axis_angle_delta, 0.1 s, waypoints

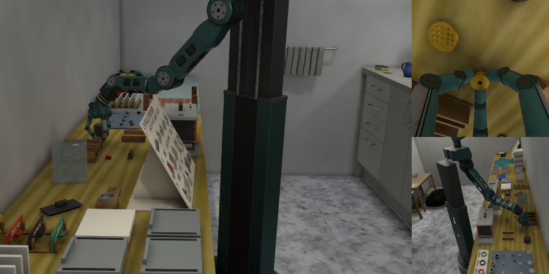R 230 -527 26, 0 0 -100, -69 73 0, 22, tips 0 -20 152, 16 10 152, -17 10 152. Base. Camera 1470 1143 620, -72 -63 -27, -66 75 3

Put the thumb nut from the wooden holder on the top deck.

position: 0.0 0.0 1.1; rotation: 0.43 -0.90 -0.01 0.5; gripper: 0.8; thumb: 0.0 0.8 -0.3; index: -1.1 -0.6 -0.6; middle: 1.1 -0.7 -0.6
base: 0.1 0.0 0.0
